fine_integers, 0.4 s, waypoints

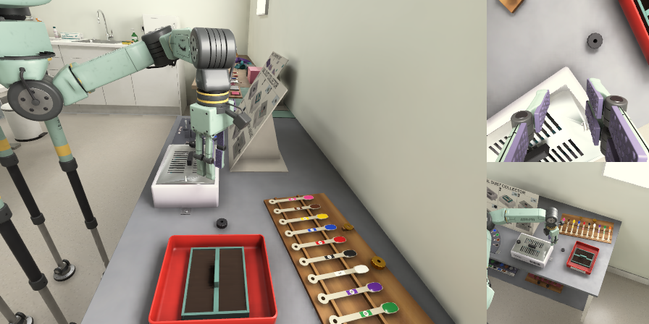R 728 -126 126, -1 0 -100, -42 -91 0, 40. Base. Camera 828 -601 415, -5 86 -50, 99 9 5
72754,-12609,12563,30647,-6819,-121,4006,0,0,0

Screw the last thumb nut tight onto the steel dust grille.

75626,-17795,9022,30825,6094,11,4010,2,-7,0
